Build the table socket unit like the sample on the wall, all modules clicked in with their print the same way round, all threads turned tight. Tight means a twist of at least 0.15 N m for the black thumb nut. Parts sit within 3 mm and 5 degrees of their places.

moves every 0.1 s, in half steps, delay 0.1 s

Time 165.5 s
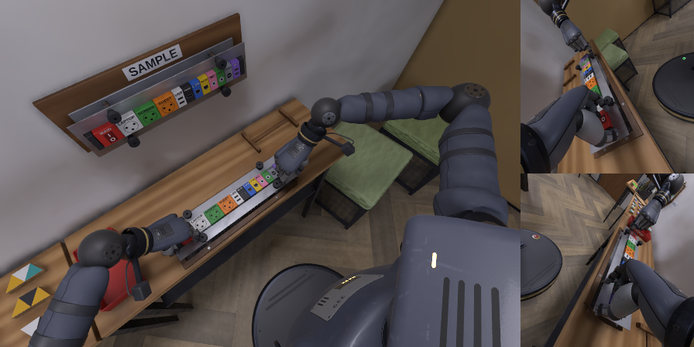C562 R521662331500600500420500440027t515517625i515575626m506543574r490541566l478539560e616605349 L449661286500600500421500439024t515482624i515430625m506457574r490460566l478461559e413616197

R466498485e463490510 L532498526i499492501
R460500502e459496511 L540500508i499490501
R465500514 L539500489i500493500
R478498510 L523500487i501500500
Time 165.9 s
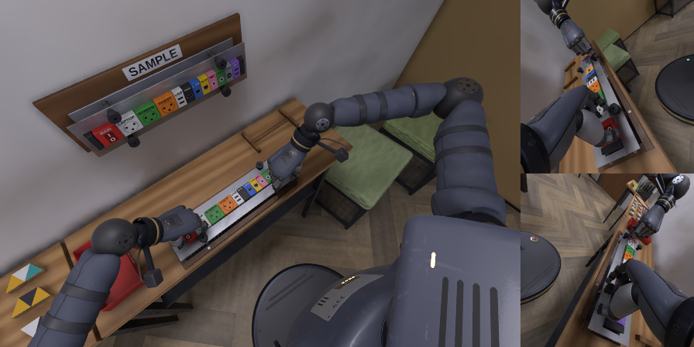C562 R514661329500600500420500439027t515517625i515576625m506543574r490541566l478539560e608604351 L455661289500600500421500439028t515482624i514422626m506457574r490460566l478461559e412616201

Ri500499500 Li501503500
Li500503500
hold
R500500500500496500500t500505500i500496500 L500500500500496500500t500496500i500505500
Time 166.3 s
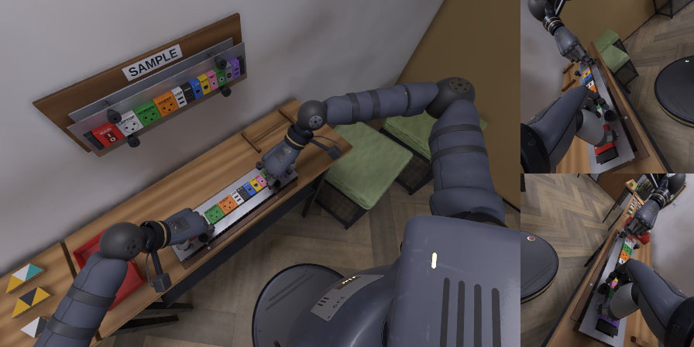C562 R512661330500600500420500439027t515517625i515576625m506543574r490541566l478539560e608604351 L457661288500600500421500439027t515482624i515424626m506457574r490460566l478461559e412616200

R494502496500478500500 L506502504500476500500t500495499i500506499
R491504493500456500500t501519496i502482496m500500498r500500498l501500498 L509504507500452500500t501481496i502519496m500500498r500499498l501499498
R493502494500436500500t503533489i504468489m500500497r500500497 L507502506500432500500t500497500i500504500m500499500r500499500l501500500
R497500497500426500500t503530489i504471489m500500497r500500497l501500497e439514509 L503500503500422500500t501489498i501513497m500500498r500500498l501500499
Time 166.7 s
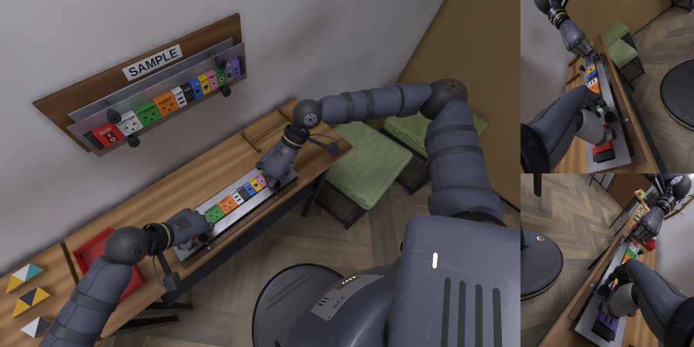C562 R511662329500600500435500424010t516531623i515567624m506543573r490541565l479539558e600607353 L458662289500600500437500422010t515471622i516434624m506457573r490460565l479461558e413615197

R500500500500418500500t499488503i500506502m500500502r500500502l500500501 L500498500500420500500t500508502i499494501m500500502r500500501l500500501
R502500499500404500500t499485503i500508502m500500502r500500502e417504502 L502498499502426499500i499492501l500500501
R502502499500400500500t499484503i500508502m500500502r500500502 L500498500502442499500t500509501i499491501r500500501
R498500501500416500500t500494501i500503501m500500501r500500501l500500501 L498498501502468499500t500503500i500497500
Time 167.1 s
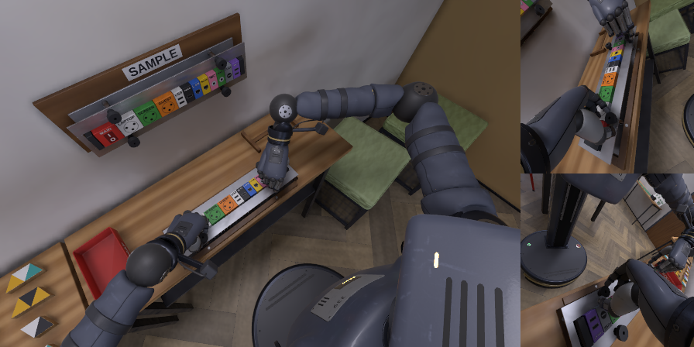C562 R511662329500600500494500400019t515523625i515571625m506543573r490540565l479539559e584609353 L459662289500600500487500401019t515477624i515429625m506457574r490460566l479461559e413615196

R498498501500442500500t500501500i500499500 Li500501500
R500498500502472499500 Lt500499500
R502500499502492499500t500503499 L503500501498500501500
L503500501
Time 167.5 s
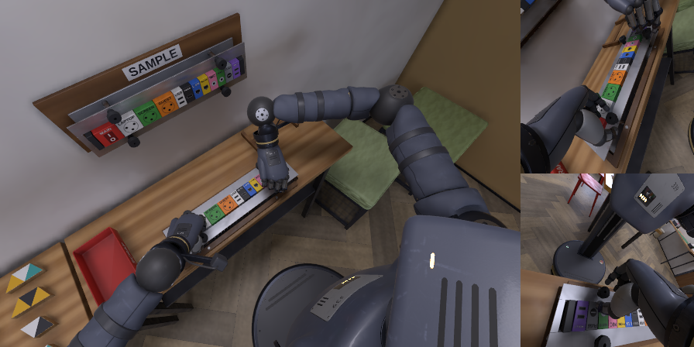C562 R511661329500600500529500404021t515521625i515572626m506543574r490540566l479539559e577609353 L458662289500600501495501400021t515478624i515428625m506457575r490460566l479461560e413615197

hold
R498500501500500500500t500504500i500494500 Lt500496500i500505500
R498500501500498500500
R498500501t500504500i500493499 L502500499500498500500t500496500i500505500
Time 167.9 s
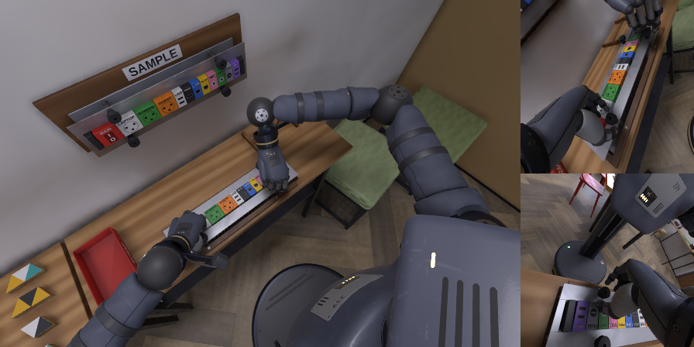C562 R510662329500600500530500405017t515524624i515569626m506543574r490540566l479539559e577609353 L458662289500600500495500400017t515476624i515431626m506457575r490460566l479461560e413615197

R498500501t500504500i500493500 Lt500496500i500506500
Rt500504500i500499500 L502500499500500500500t500496500
R500500500500502500500t500504500 L500500500500502500500t500496500
Rt500504500e500492500 Lt500499500i500504499
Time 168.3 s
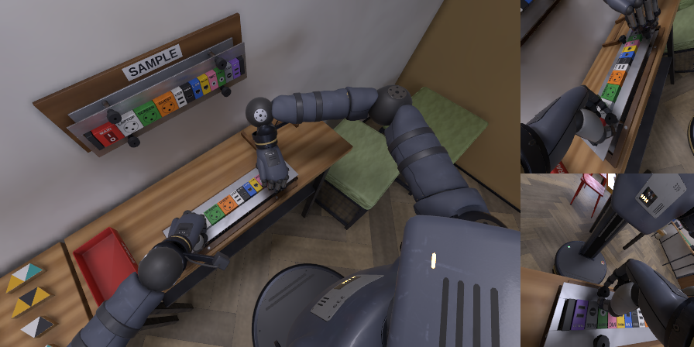C562 R510662329500600500530500405010t515529624i515566626m507543574r490540566l479539559e576609352 L459662289500600500496500400011t515472624i515435626m506457575r490460566l479461560e413615197

Rt500504500 Lt501487496i502516495m500500498r500500498l500500499
Rt500506498i501490497 Lt502476492i504526490m500500497r500500497l501500497
Rt501517494i503478493m500500497r500500497l500500498 Lt503470488i506531486m500500497r500500497
Rt503527488i505469487l501500497 Lm500500497r500500497l501499497
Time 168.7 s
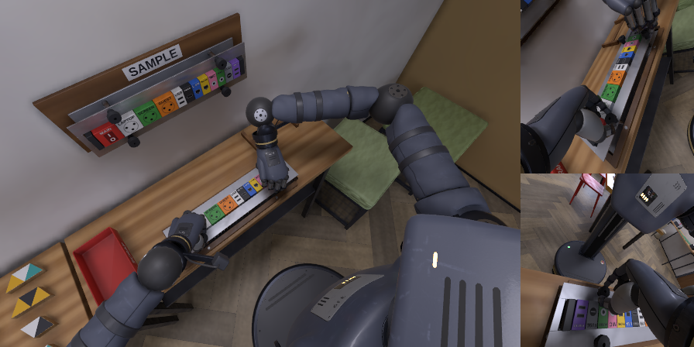C562 R510662329500600500530500405008t515531624i515565625m506543574r490540566l479539559e576608352 L458662289500600500496500400008t516470624i515437625m506457572r490460564l479461558e413615197

Rt503529488m500500497r500500497 Li506531486m500500497r500500497
Ri505470487m500500497r500500497l501501498 Lm500500497r500500497l500500498
Rm500500497r500500497l501500498 Lm500500497r500500497l500500498
Rm500500497r500500497l500500498
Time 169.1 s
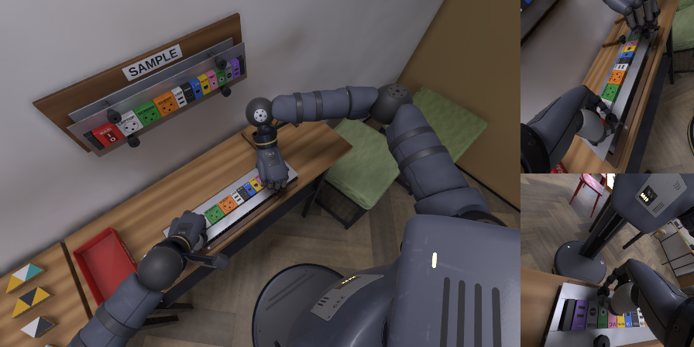C562 R510662329500600500530500405006t515532624i516564625m507543569r490540562l479540556e576608352 L458662289500600500496500400008t516470624i515437625m506456569r490460561l479460555e413615197

Rt504528488m500500497r500500497l500500498 Lt502471488m500500497r500499497l500499498
R501500502500506500500 L502500499500506500500
R501500502500526500500m500500497r500501497l500501498 L502500499500526500500m500500497r500499498l500499498
R500498500500548500500 L500500500500548500500
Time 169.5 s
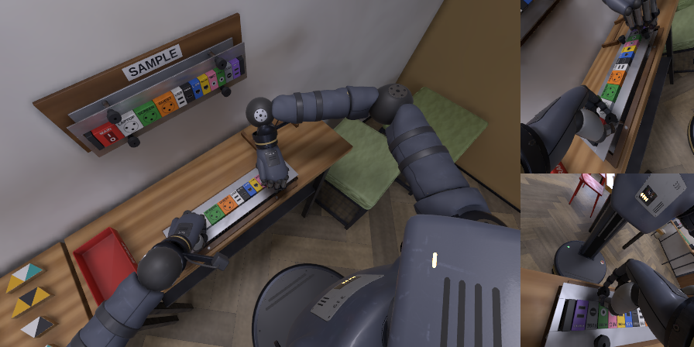C562 R510662329500600500526500403006t515533624i516564625m507543566r490540559l479540553e578609353 L458662289500600500492500400008t516469624i515437625m507456566r490459558l478459552e413615196

R500500500500568500500e560496505 L500500500500568500500
R500500500500580500500m500501498r499501499l500501499 L500500500500580500500m500499498r500499499l500499499
R501498502501586502500 L500500500500588500500
R499500503501592502500e582488496 L500500500500594500500
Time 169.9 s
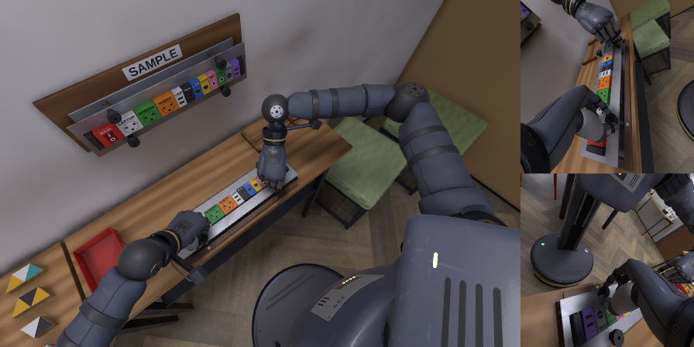C562 R510662329501600500476500403006t515532624i516564625m507544563r490542557l478541552e592608353 L458662289500600500445500417008t517469624i515437625m507456563r490458556l478458551e412616198

R499500503501594502500m500501500r500502499l500500499 L502500499500600500500
R499498503500580500500 L501500497500608500500e494510579
R500498500498560501500 L498500501500614500500t499472488r499499500
R498498501501534502500 L499500503500616500500
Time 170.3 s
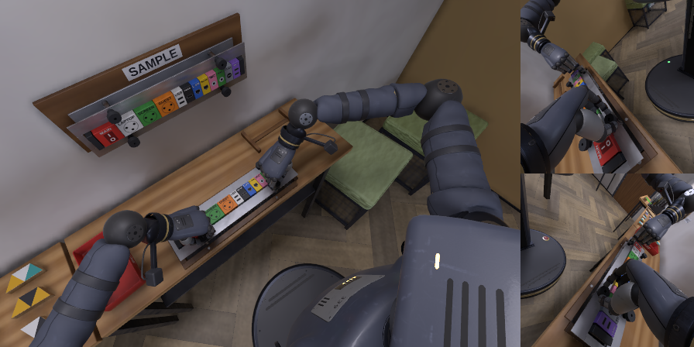C562 R510662329501600500425500434007t515532624i516564625m507545563r490543556l478542551e605605352 L459662289500600500403500476007t520469624i515438625m507455562r490458556l478458551e412618214

R498498501501512502500 L501500502500610500500t496472488e511506601
L500500500500590500500t494472488
Rt505529488 L499500498499566503500t492472489
L501500497499536503500
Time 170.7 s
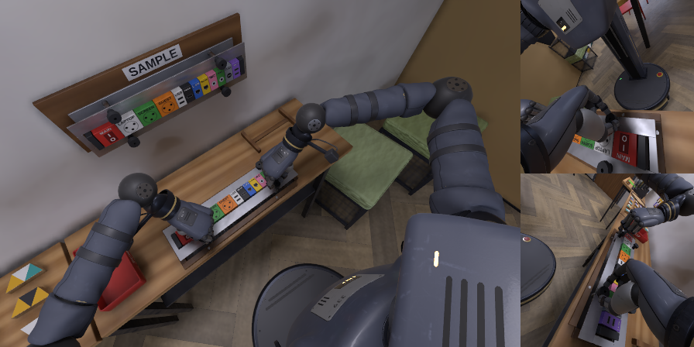C562 R510662329500600500419500442007t515532624i516564625m507545563r490543556l478542551e606604352 L459662289501600500411501545007t523468624i515438625m507455562r490457556l478458551e414619231

Lt490473489
hold
L500500500
R501500502500504500500 L500500500500496500500t489472488i506531485
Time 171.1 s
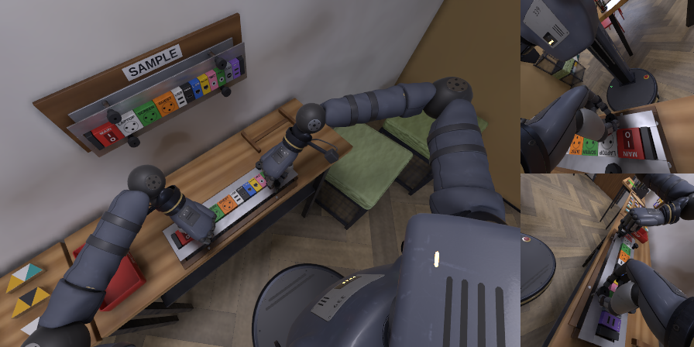C562 R510662329500600500419500442007t516532624i516564625m507545563r490543556l478542551e606604352 L459662289500600500416500554007t523469624i515438625m507455562r490457556l478458551e414619233

R501500502502526499500e513480495 L500500500500478500500
R501500502502548499500 L500500500500466500500e492496469
R501498502500562500500e517450487 L500498500500476500500t489472488
R499498503500566500500
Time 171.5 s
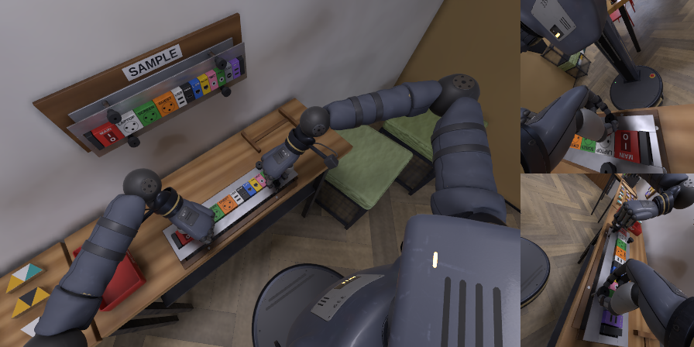C562 R510662329500600500407500463007t515532624i516564625m507545563r490543556l478542551e609598350 L458662289500600500408500539007t519469624i515438625m507455562r490457556l478458551e413619228

R501500502500568500500e506474493
R501500502500566500500e501512502
R500500504500564500500t507529487i504471487 L503500501
R500498504500548500500
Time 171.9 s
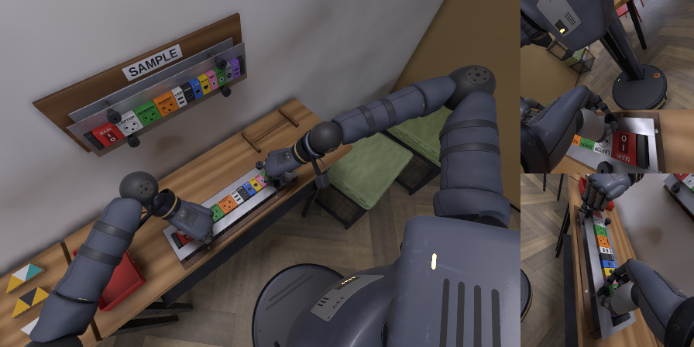C562 R510662328500600500400500509007t513532624i517563625m507545563r490543556l478542551e610597350 L458662289500600500407500537008t519469624i515438625m507455562r490457556l478458551e413619228

R500498504500524500500 Lt491472488
Rt510530487
hold
hold
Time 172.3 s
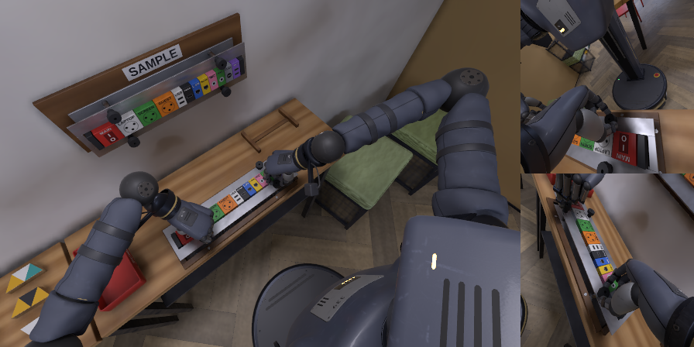C562 R510662328500600500403500524008t513531624i517563625m507545563r490543556l478542551e609597350 L458662289500600500407500537008t518470624i515438625m507455562r490457556l478458551e413619228

R501500504502516499500
R501500504502538499500
R501498504500554500500
R501500504499560498500t511530487i504473488
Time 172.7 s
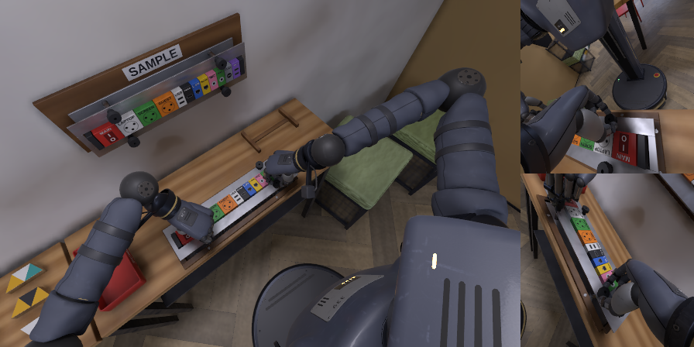C562 R510662328499600500408499540008t513531624i517563625m507545563r490543556l478542551e605597351 L458662289500600500407500537008t517470624i515438625m507455562r490457556l478458551e413619228

R502500506502546499500
R502498506502524499500
hold
Lt492472488
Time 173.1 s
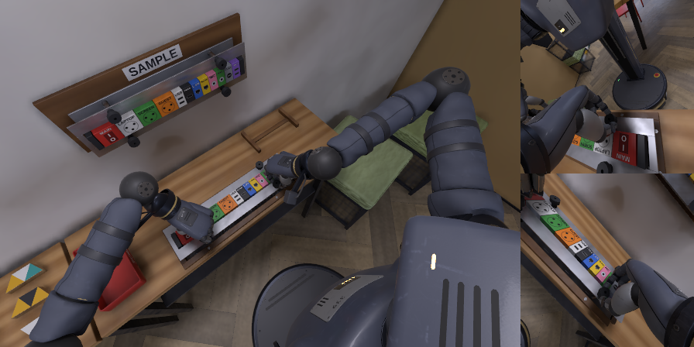C562 R510662328499600500421499562008t512531624i516563625m507545563r490543556l478542551e600597352 L458662289500600500407500537008t517470624i515438625m507455562r490457556l478458551e413619228

hold
R504500505499516498500t513531487
R504500505499536498500e464488501
R502498506501550497500
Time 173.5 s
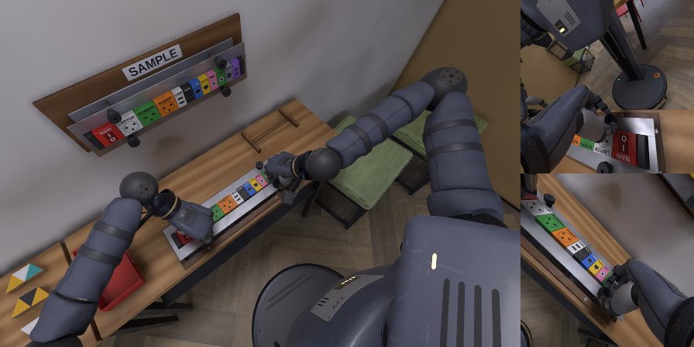C562 R510662329499600500429500570008t513531624i516563625m507545563r490543556l478542551e597597352 L458662289500600500407500537008t516470624i515438625m507455562r490457556l478458551e413619228

R503498503502556499500
R503500503502544499500
Rt515531486i505474489
R504498505499508498500
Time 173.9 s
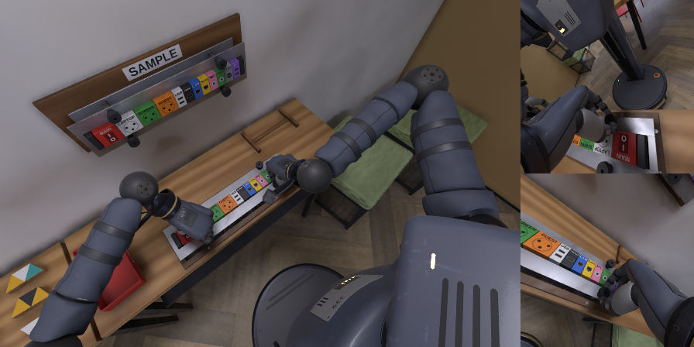C562 R509662329499600501450499587008t511531624i515562625m507545563r490543556l478542551e588596352 L458662289500600500407500537008t516470624i515438625m507455562r490457556l478458551e413619228

hold
R503500501500500500500
hold
Rt517532486i505475490
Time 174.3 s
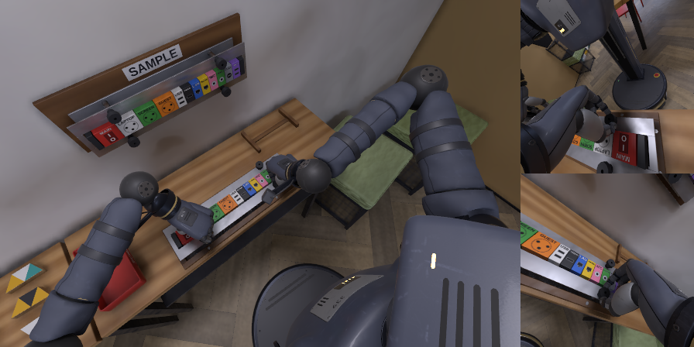C562 R509662329499600500449499586008t511530624i515562625m507545563r490543556l478542551e588596352 L458662289500600500407500537008t516470624i515438625m507455562r490457556l478458551e413619228

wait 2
R500500500500500500500
hold
Rt518532485
R500500500
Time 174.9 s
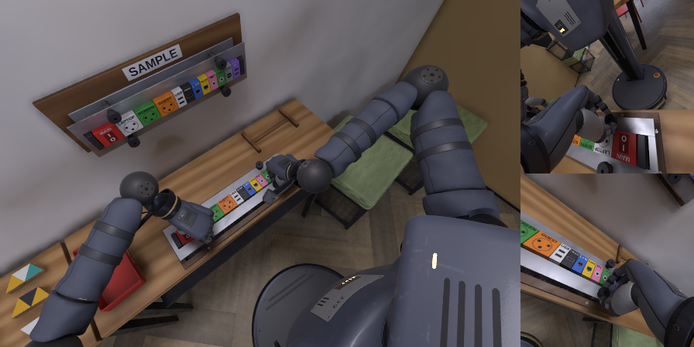C562 R510662329499600500449499586008t512531624i517563625m507545563r490543556l478542551e588596352 L458662289500600500407500537008t515470624i515438625m507455562r490457556l478458551e413619228

Rt512522493i502482494 L503498501500496500500t495481493i504521492
R501500504499504498500t503505499i500496499 L503498501500482500500t498495499i501505499
R503500503t500499500i500501500 L502500499500468500500t500501500i500499500
R503500503t500498500i500502500 L500500500502460499500t500502500i499498500
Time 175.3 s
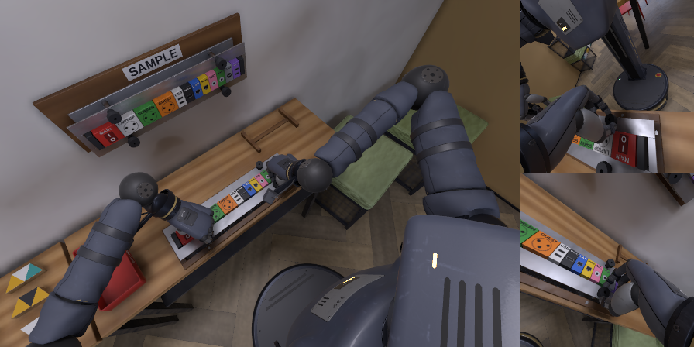C562 R510662329499600500449500586010t512529624i517563625m507545563r490543556l478542551e588596352 L458662289500600500404500529010t515472624i516438625m507455562r490457556l478458551e413619225

R503500501500498500500t500497500i499503500 L500500500500456500500t500502500i499497500
R503500501500496500500t501494500i500505500m500500501r500499501l500500501 L500500500500452500500t500504500i499495500m500500501r500500501l500500501
R500500500500496500500t502493500i499507500m500499505r500498504l500499504 L500500500500440500500t500506500i500493500m500501505r500501502l500502503
Rt503496500i499504500m500500506r500499503l500499503 L500500500501416502500t500504500m500503506r500502506l501502505e498488422
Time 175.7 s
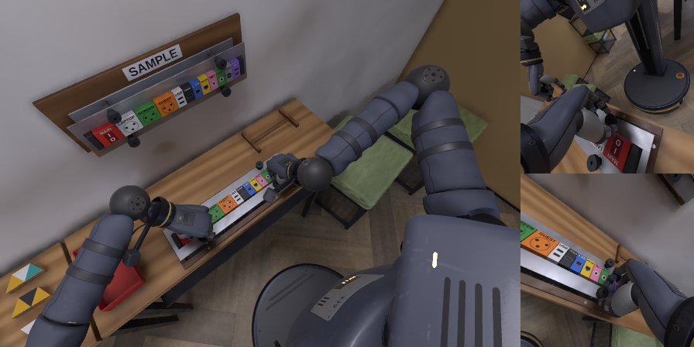C562 R510662329500600500448500586017t512524624i517568626m507545564r490543556l478541551e589596352 L459662289500600500400500495016t515475624i515433626m507456563r490457557l478458551e412619215

Rm500500506r500498506l501498505 L499500498501404502500m500501508r500501504l501501503
Ri499500500m500500505r500500504l501500503 L501498497502418499500m500500506l501502503
Rm500499504r500500504l500501503 L502498499501442497500m500499505r500500502l501502503
Rm499499503r500500502l500500502 L501500502502470499500t500499500m500500502
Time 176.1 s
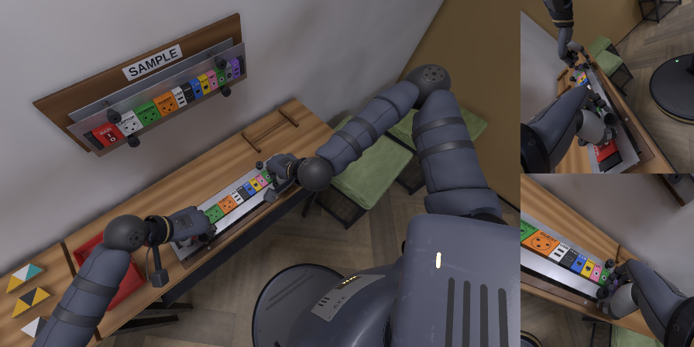C562 R510662329500600500448500585021t515522624i515571626m507544571r490541563l478540557e589596352 L459662289500600500421500439021t515478624i515429626m507457572r490459561l478461556e412616201

Rt500501500r500500502 Lm500499502r500500502
Rm500500501 L500500500r500500502l500500501
Rm500500501r500499501l501500501 Lr500500502
Rr500499501 Lt500495500i500505500r500501502l500499502
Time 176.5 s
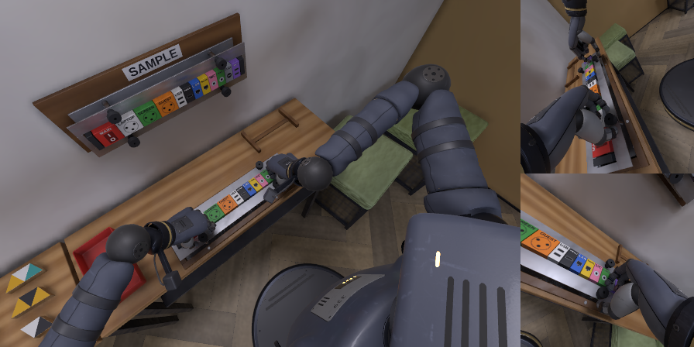C562 R510662329500600500448500585020t515522624i515571626m506544574r490541565l478540558e589596352 L459662289500600501426500433020t515478624i515428626m507456574r490459564l479462558e412616200

Rl501500501 L498500501500498500500
Rr500500501l500499501 L496500501t500495500i500506500
Lt500496500i500506500
Lt500496500i500506500
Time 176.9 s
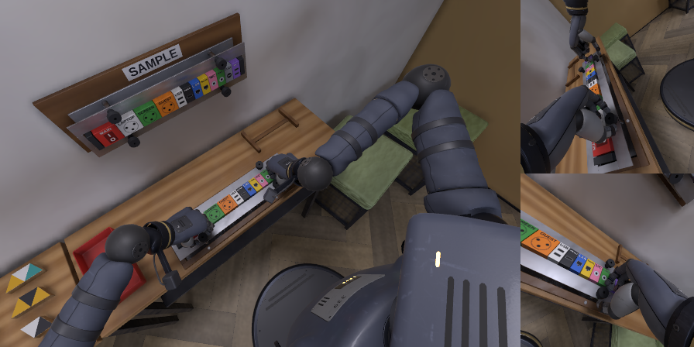C562 R510662329500600500448500585020t515522624i515571626m506543574r490540566l478539560e589596352 L458662289500600501427500432012t515472624i515434626m507456574r490460566l478461560e412616200

L500500500498502501500t500496500i500501500
Lt500493498i501510497m500500499l500500499
Lt502482494i504521492m500500497r500500498l501500497
Lt503473489i505529487r500500497
